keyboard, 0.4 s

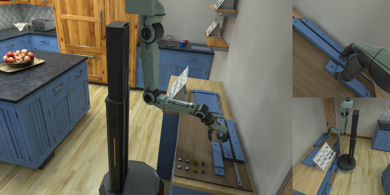R 508 833 1012, 9 100 2, 99 -9 -7, 57, tips 20 18 148, 30 93 150, 8 94 150, -13 48 80. Base. Camera 912, 3 48 88, 100 -6 0

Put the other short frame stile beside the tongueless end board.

> a14 f6 s86 e7 j1
